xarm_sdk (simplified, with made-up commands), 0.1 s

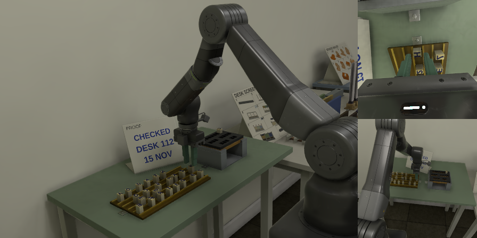R 633 -133 55, 0 0 -100, -100 1 0, 27. Base. Camera -202 784 609, 66 -69 -30, -73 -68 -6
arm.set_servo_cartesian([632.8, -133.2, 54.8, 180.0, 0.1, -90.6])
arm.set_gripper_position(207)
base.move(0.0, 0.0, 0.0)

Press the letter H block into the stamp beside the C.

arm.set_servo_cartesian([632.7, -133.7, 54.4, 180.0, 0.1, -90.6])
